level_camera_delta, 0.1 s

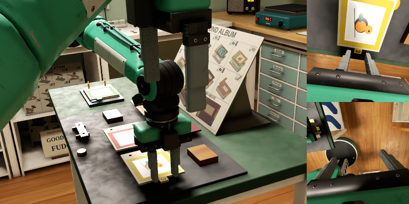R 13 141 417, 0 100 0, 40 0 -92, 110. L -1 424 666, -1 100 0, 93 1 36, 36. Camera 474, -2 36 93, 100 6 0

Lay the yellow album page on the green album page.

R500500500 L498512500
